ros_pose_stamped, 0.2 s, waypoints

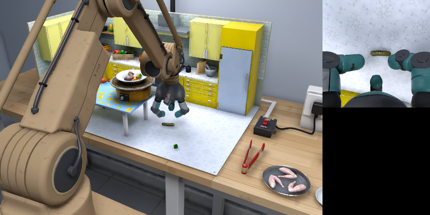R 640 85 63, 0 0 -100, 13 99 0, 42, tips 0 -31 110, 27 16 110, -27 16 110. Camera -233 -393 615, 76 45 -47, 50 -87 -2
pose: {position: {x: 0.6404, y: 0.0845, z: 0.0630}, orientation: {x: -0.065, y: -0.998, z: 0.002, w: 0.001}}
gripper: {position: 0.0416}
thumb: {thumb_x: 0.0000, thumb_y: -0.0310, thumb_z: 0.1099}
index: {index_x: 0.0271, index_y: 0.0157, index_z: 0.1096}
middle: {middle_x: -0.0271, middle_y: 0.0156, middle_z: 0.1097}

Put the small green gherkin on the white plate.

pose: {position: {x: 0.6403, y: 0.0868, z: 0.0495}, orientation: {x: -0.069, y: -0.998, z: -0.002, w: 0.000}}
gripper: {position: 0.0420}
thumb: {thumb_x: 0.0000, thumb_y: -0.0314, thumb_z: 0.1101}
index: {index_x: 0.0273, index_y: 0.0160, index_z: 0.1099}
middle: {middle_x: -0.0273, middle_y: 0.0158, middle_z: 0.1099}
